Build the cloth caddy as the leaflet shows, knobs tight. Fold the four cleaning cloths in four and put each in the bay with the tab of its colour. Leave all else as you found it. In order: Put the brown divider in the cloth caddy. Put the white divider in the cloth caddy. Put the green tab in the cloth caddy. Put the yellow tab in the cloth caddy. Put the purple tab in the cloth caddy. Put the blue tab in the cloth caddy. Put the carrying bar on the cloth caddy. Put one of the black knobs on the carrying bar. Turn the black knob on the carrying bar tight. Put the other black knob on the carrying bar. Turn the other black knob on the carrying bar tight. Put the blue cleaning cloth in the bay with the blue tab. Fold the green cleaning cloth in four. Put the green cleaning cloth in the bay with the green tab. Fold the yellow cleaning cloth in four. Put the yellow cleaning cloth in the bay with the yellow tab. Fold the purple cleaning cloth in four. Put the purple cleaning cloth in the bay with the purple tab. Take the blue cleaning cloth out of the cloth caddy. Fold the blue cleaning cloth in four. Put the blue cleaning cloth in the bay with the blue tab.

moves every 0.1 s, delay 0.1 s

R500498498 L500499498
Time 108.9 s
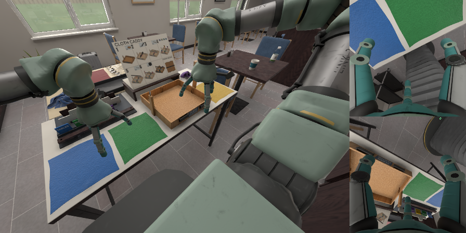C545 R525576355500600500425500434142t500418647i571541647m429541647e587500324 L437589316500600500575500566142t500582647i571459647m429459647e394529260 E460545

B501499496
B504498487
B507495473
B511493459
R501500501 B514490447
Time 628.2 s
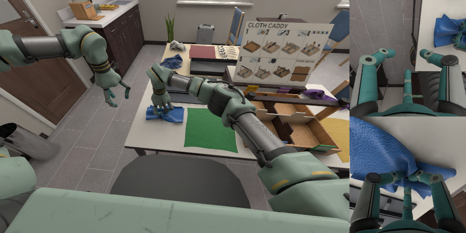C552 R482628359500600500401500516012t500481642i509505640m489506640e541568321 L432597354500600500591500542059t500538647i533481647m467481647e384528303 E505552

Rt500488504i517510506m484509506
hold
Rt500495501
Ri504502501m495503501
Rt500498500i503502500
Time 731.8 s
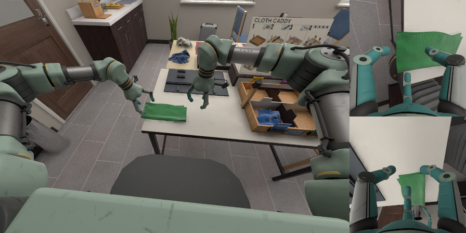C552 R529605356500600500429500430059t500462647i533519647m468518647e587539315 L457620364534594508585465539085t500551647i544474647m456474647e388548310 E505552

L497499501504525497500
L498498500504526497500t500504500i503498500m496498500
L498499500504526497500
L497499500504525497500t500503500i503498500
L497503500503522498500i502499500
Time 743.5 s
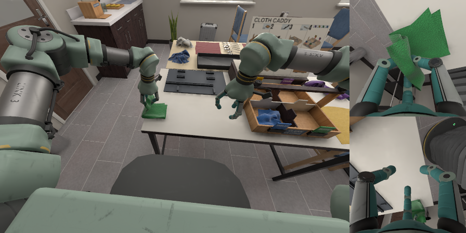C552 R557597336500600500418500443059t500462647i533519647m468518647e615536296 L463616364483599501598517494000t500511644i505498642m495497643e419533325 E505552

L513510498501499509500
L512510498501499509500
L511511498501500509500
L511510499501500508500
L510509499501500508500
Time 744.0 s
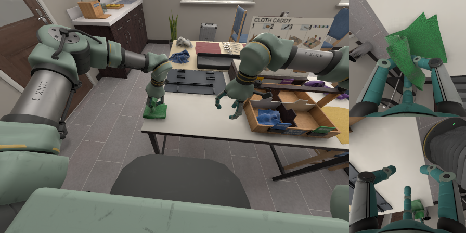C552 R557597336500600500418500443059t500462647i533519647m468518647e615536296 L468620364470595502595530495000t500511644i505498642m495497643e433535329 E505552

L508508499501499506500
L506506499500499505500
hold
hold
L500500498
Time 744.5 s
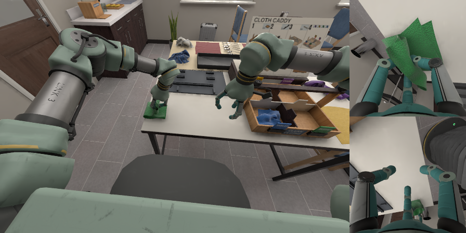C552 R557597336500600500418500443059t500462647i533519647m468518647e615536295 L471623364463593502593537496000t500511644i505498642m494497643e439536330 E505552

hold
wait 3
L498499499
hold
hold
L498499499500500499500
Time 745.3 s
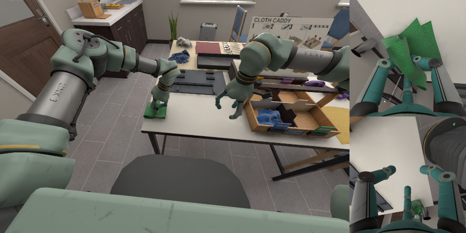C552 R557597336500600500418500443059t500462647i533519647m468518647e615536296 L471623364463593501593537496000t500511644i505498642m494497643e439537330 E505552

L499499498500500498500
L500498498500500497500
L500498498500500496500
L501498499500500495500t500488494i488506493m513507492
L501498499500500493500t500499499i502498501m499500500
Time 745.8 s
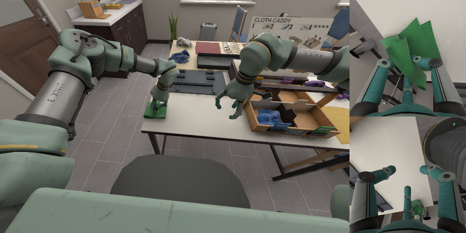C552 R557597336500600500418500443059t500462647i533519647m468518647e615536295 L471623364466594501594534496000t500512645i505498642m494497643e437537329 E505552

L501499499500500492500t500507501i511493504m490494503
L501499499500500491500t500507502i512492505m489494504
L502499498500500490500t500512502i515491504m485492503
L502499498500500490500t500505501i507496501m493496501
L502499498499500489500t500509500i508495500m491495500
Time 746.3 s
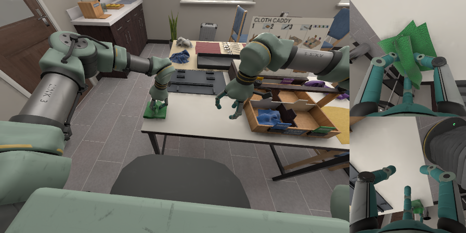C552 R557597336500600500418500443059t500462647i533519647m468518647e615536295 L472623363477597501597523496029t500523647i519489647m481489647e431538329 E505552

L503498499499500489500t500503500i503499500m497498500
L504498498499500489500t500508500i507496500m493496500
L504498499500500489500t500504500i504498500m497498500
L504499498500500489500t500508500i508495500m493495500
L504499498500500489500t500503500i503498500m497498500
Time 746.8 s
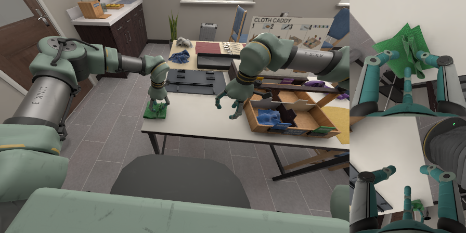C552 R557597336500600500418500443059t500462647i533519647m468518647e615536295 L474623363489599500599511496044t500530647i526485647m474485646e425540328 E505552

L504499498500500489500t500508500i507496500m493496500
L504499498500500489500t500503500i503498500m497498500
L504499499500500490500t500507500i506496500m493496500
L504499499499500491500t500503500i503498500m497498500
L503499499499500493500t500506500i505497500m495497500
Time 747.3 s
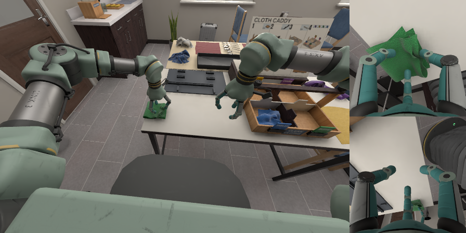C552 R557597336500600500418500443059t500462647i533519647m468518647e615536296 L477624363504600500600496495063t500540647i534480647m466480647e417543326 E505552

L502499498500500494500t500503500
L502499498500500495500t500503500i503498500m497498500
Lt500502500i502499500m498499500
hold
L500499499500500499500
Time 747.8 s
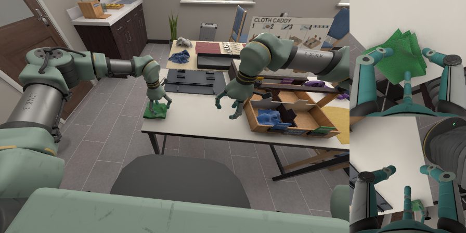C552 R557597336500600500418500443059t500462647i533519647m468518647e615536296 L478624363510599500599490495071t500544647i538478647m463478647e415545326 E505552

hold
hold
L500496499t500501500i501500500m499500500
L500492499t500502500i502499500m498499500
L500488499
L499484498t500503500i503498500m496498500
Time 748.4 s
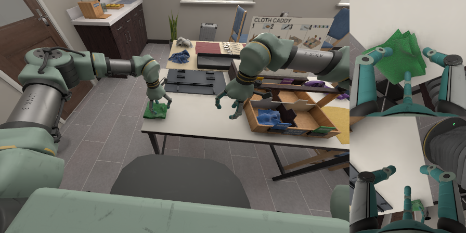C552 R557597336500600500418500443059t500462647i533519647m468518647e615536296 L478622363511599500599489495074t500545647i539477647m461478647e415544326 E505552

L498482498t500503500
L496481499500500499500t500504500i503498500m497498500
L491484500500501497500i503498500m498498500
L486487500500501494500t500504500i504498500m497498500
L481491500499502492500
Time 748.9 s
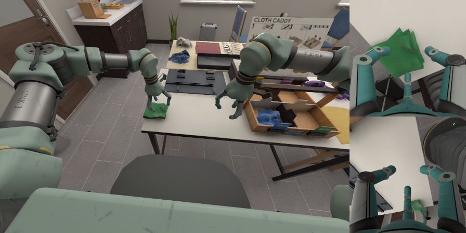C552 R557597336500600500418500443059t500462647i533519647m468518647e615536296 L477617363512599500599488495082t500550647i542475647m458475647e413541325 E505552

L477493501499502491500t500503500i503498500m496498500
L476494501499502491500t500502500i503499500
L476495501499502491500t500503500i503498500m496498500
L478495500499502491500m498499500
L480496500500502491500t500503500i502499500m498499500
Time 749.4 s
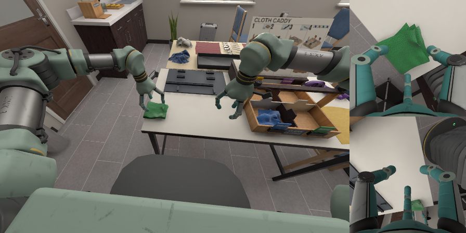C552 R557597336500600500418500443059t500462647i533519647m468518647e615536296 L469615364523597498597477493092t500554647i547473647m453473647e403543320 E505552

L483496500500502493500
L486497500500502495500t500501500
L491498499500501497500
hold
L499498499
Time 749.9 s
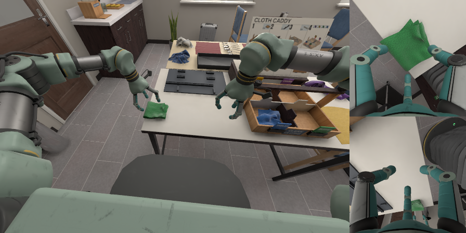C552 R557597336500600500418500443059t500462647i533519647m468518647e615536296 L463614364531595497595469491095t500556647i548472647m452472647e396545316 E505552

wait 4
L501498499
hold
hold
L498500499500500498500t500499500m501500500
L496502499499500496500t500497500i498501500m502501500
L492506499499500492500t500494500i492504500m508505500
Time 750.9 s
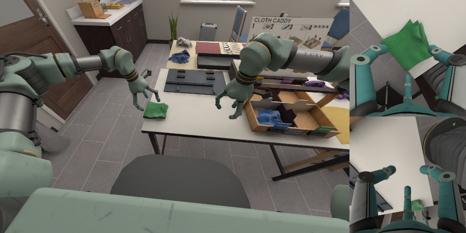C552 R557597336500600500418500443059t500462647i533519647m468518647e615536296 L463614364532595497594468491095t500555647i548472647m452472647e396545316 E505552

L490508499499500489500t500498500i497501500m503502500
L487510499499500485500i499501500
L486512499499500483500t500493499i491505499m509505499
L484513499498500482500t500497500i497502500m503502500
L484513500498500481500t500495500i496502500m504502500
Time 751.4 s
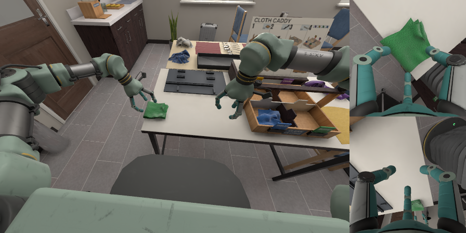C552 R557597336500600500418500443059t500462647i533519647m468518647e615536296 L459618364548587495587451491076t500548646i539477646m461477646e388554311 E505552

L485514499498500481500t500497500i497502500m503502500
L486514499499499482500t500491499i489507498m511506498
L489515499499499486500t500498500i497502500m503502500
L492515499i502499501m497499501
L496516499
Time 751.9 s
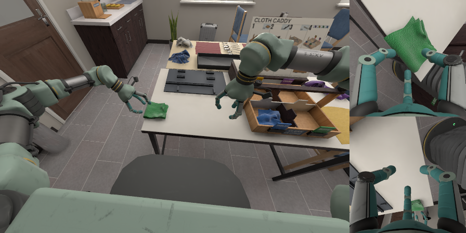C552 R557597336500600500418500443059t500462647i533519647m468518647e616536296 L455623364565576494576435493064t500543646i533481646m467481646e384562307 E505552

L499517499500500498500
L500517499m499499500
L501517499
L501516498
L501515498
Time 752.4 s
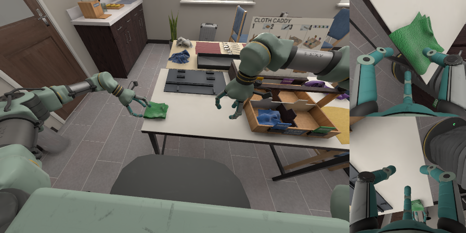C552 R557597336500600500418500443059t500462647i533519647m468518647e615536296 L454630364567574494574433493071t500544646i537479647m462478647e385567307 E505552

L500513498e506505504
L500510499
L500508499
L500505499
L500504499
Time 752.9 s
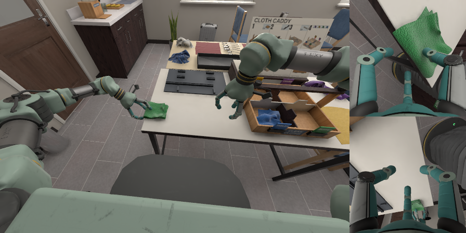C552 R557598336500600500418500443059t500462647i533519647m468518647e616536296 L454635364567574494574433493071t500544646i537479647m462478647e386569307 E505552

hold
L501501499
hold
hold
hold
Li499500499m501500499
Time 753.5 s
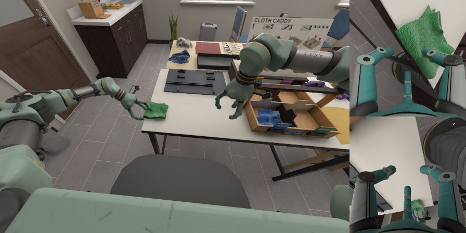C552 R557598336500600500418500443059t500462647i533519647m468518647e616536296 L454636365567574494574433493071t500544646i537479647m462478647e386569307 E505552

Lt500495500i494503499m506503499
Lt500497500i497501500m503502500
L501497498t500496499i495503499m505503499
Lt500488498i487508497m513507497
L500497499t500499500i499501500m501501500
L500497499t500493499i492505499m508505499
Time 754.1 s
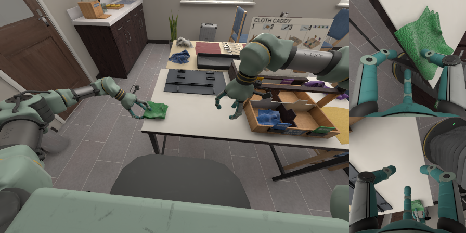C552 R557598336500600500418500443059t500462647i533519647m468518647e615536296 L455635364567574494574433493051t500538646i527485645m473484645e386569307 E505552

L500497499t500498501i504497502m496498502
Lt500496500i496502500m504502500
L500497499t500498501i503498501m497498501
L501497498t500497499i495503499m504502499
L501496498t500489497i487508496m512507496
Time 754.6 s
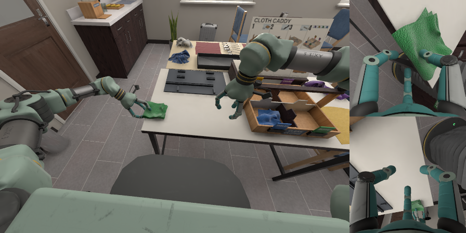C552 R557598336500600500418500443059t500462647i533519647m468518647e615536296 L455634365567574494574433493050t500536647i527484646m473484646e386569307 E505552

Lt500495500i499501501m501501501
L501496499t500497501
Lt500499500i499501500m501501500
L501497499t500491497i487508495m513507495
L501497499t500496500i499500500m502501500
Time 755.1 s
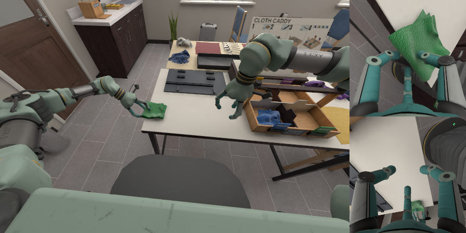C552 R557598336500600500418500443059t500462647i533519647m468518647e615536296 L455634364567574494574433493033t500529645i519489645m480489644e386568307 E505552

L501496499
Lt500498502i505497503m496498503
L501496498t500499501m498499501
Lt500496499i493504498m506504498
L501496498t500496500i498501500m502501500
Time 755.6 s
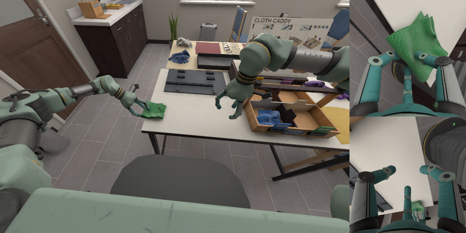C552 R557598336500600500418500443059t500462647i533519647m468518647e616536296 L455633364567574494574433493032t500526647i520489646m480488646e386568307 E505552

Lt500495498i495503498m505503498
L501496499t500489496i488507494m511506495
Lt500496500i498501501m502501501
L501496499
Lt500499502i503499503m498499503
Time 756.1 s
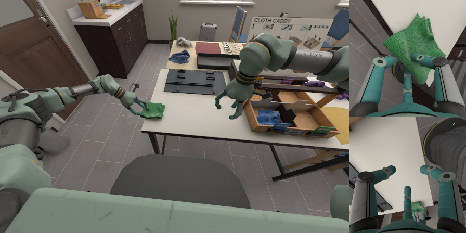C552 R557598336500600500418500443059t500462647i533519647m468518647e615536296 L455632364567574494574433493018t500519646i514492645m486492645e386567307 E505552

L501496499t500497501i500500501
L501495499t500493497i490506495m509505496
L501493499t500485492i480512488m519511488
L501493499t500480488i475515482m525514482
L501493499t500483491i481511487m518511487
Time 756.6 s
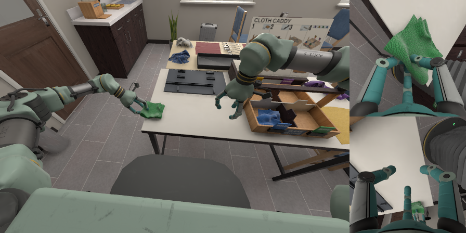C552 R558598336500600500418500443059t500462647i533519647m468518647e615536296 L455630364567574494574433493001t500513644i505497642m495496641e385567307 E505552

L501494499i484510488
L501494499
L501493498t500484491
L501493498
L501493498
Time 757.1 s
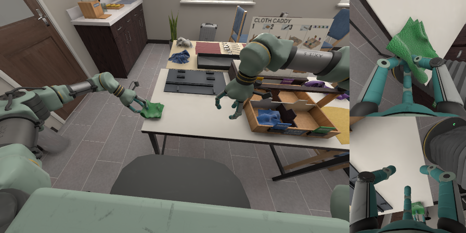C552 R557598336500600500418500443059t500462647i533519647m468518647e616536296 L456629364567574494574433493001t500513644i505497642m495496642e385566307 E505552

L501494499
hold
hold
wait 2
L501497499500500501500
R501499499 L501494499
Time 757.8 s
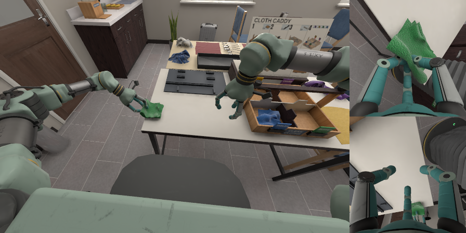C552 R557598336500600500418500443059t500462647i533519647m468518647e616536296 L456627364567574494574433493001t500513644i505497642m495496642e385565307 E505552

L502491498500500503500
L502488498501500504500
R502498498 L502486498501500505500
L502484498501500505500
R502498498500499500500 L502483498500500505500
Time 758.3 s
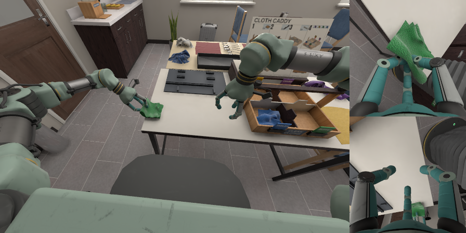C552 R558598336500600500418500443059t500462647i533519647m468518647e616536296 L456625364564576494576435493001t500513644i505497642m495496642e385563307 E505552

R502498498 L503482498500500505500
R502499498 L503481498500499506500
R502499498500499500500 L504480498501499507500
R503499498 L505479497501497508500
R503498497500498500500 L506478497501496508500
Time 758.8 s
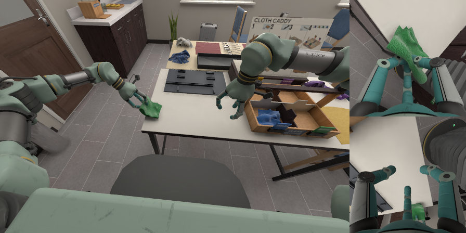C552 R558597335500600500418500442059t500462647i533519647m468518647e616536295 L457618364558581495581442493001t500513644i505497642m495496642e385556308 E505552

R503498497 L506477497500496509500
R503498497500498500500 L506476497500495509500
R503498498 L506476497500495509500
R504498498500498500500 L506476497500495509500
R504498497 L506476497500495509500
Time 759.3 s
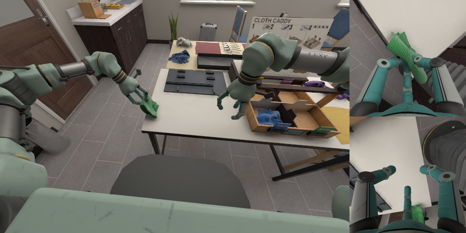C552 R559597335500600500420500441059t500462647i533519647m468518647e617535294 L459610363549587498587451498001t500513644i505497642m495496642e386549310 E505552

R504498497500498500500 L506477497500495509500
R504498497501498500500 L506478497500494508500
R504498497501498500500 L506480497500492508500
R504498497500497500500 L506482497500488506500
R504498497 L506485496499484505500e505486502
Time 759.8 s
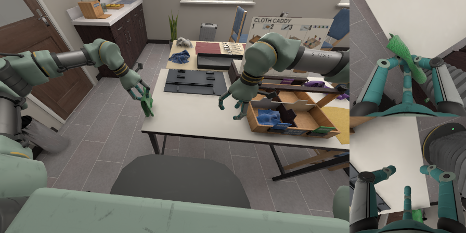C552 R561597334500600500421500439059t500462647i533519647m468518647e618535293 L461602363539592502592461505001t500513644i505497642m495496642e389542311 E505552

R504498497500497500500 L506487496498480503500e504487501
R504498497 L506489496498478502500
R504498497500498500500 L506489496498478502500
R505497497500498500500 L506489496498478502500
R505497497500497500500 L506489497498478502500
